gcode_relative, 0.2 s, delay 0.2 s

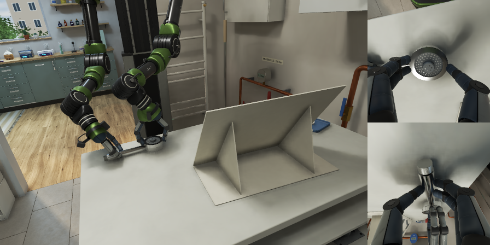R 541 -187 22, -6 47 -88, -99 -14 -1, 16, tips 0 -17 145, 12 17 146, -12 15 145. L 520 -48 39, 0 -1 -100, 12 99 -1, 69, tips 0 44 144, 12 -42 146, -12 -42 145. Base. Camera 1327 -83 480, -89 18 -43, 23 97 -8

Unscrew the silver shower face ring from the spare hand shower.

T1 G91 G1 X0.0 Y0.0 Z0.0 A0.0 B0.0 C0.0 S0.6
T2 G91 G1 X-0.2 Y0.0 Z-0.9 A0.4 B0.1 C22.8 S53.7
T2 M100 (middle) 0.0 -1.0 0.6
